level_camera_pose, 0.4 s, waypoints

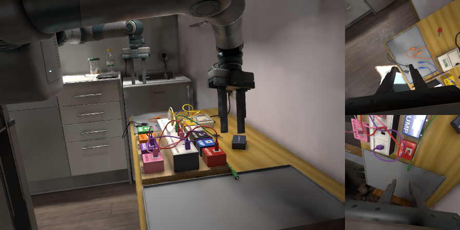R 155 249 720, -6 90 -42, 94 19 29, 42. L -179 187 1343, 0 100 0, 98 1 -18, 46. Base. Camera 400, -2 26 96, 100 6 0
R539562430494590458594519529042 L455547586500600500598501482046 B500500500

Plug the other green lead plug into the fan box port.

R540586428507583444599501514046
